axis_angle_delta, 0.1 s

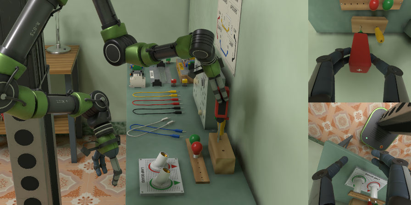R 161 -244 115, 0 0 -100, -57 82 0, 56, tips 0 -37 145, 12 36 146, -12 36 147. L 558 -31 296, 38 -5 -92, 11 99 -1, 36, tips 0 27 145, 12 -26 146, -12 -26 146. Base. Camera 227 -1395 906, 6 91 -42, 100 -6 1

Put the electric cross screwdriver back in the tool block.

right position: 0.0 0.0 0.0; gripper: 5.6; thumb: 0.0 0.0 0.0; index: 0.0 0.0 0.0; middle: 0.0 0.0 0.0
left position: 2.3 -0.1 -1.5; rotation: -0.13 -0.10 0.99 3.2; gripper: 2.1; thumb: 0.0 -2.9 -1.1; index: 0.0 2.6 -1.0; middle: 0.0 2.5 -1.0
base: 0.0 0.0 0.0
